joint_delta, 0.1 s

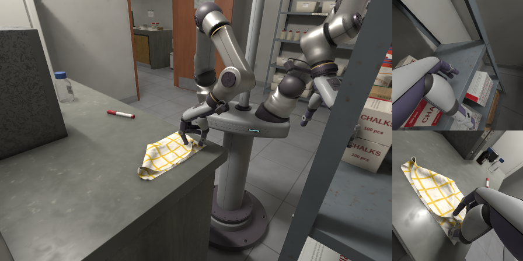R joints -33 46 101 -46 76 152, 491 -111 877, 0 2 -100, 0 -100 -2, 13, tips 16 27 137, 25 76 138, 5 36 99, -11 31 88. L joints -8 15 101 121 -48 -111, 500 252 989, 0 0 -100, -85 -52 0, 106, tips 17 12 136, 28 -115 137, 5 -116 138, -18 -116 134. Camera 1105 83 1272, -84 -26 -48, -31 95 3

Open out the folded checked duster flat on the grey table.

R502503505496493505501t500499500i500501500m500500500r500500500
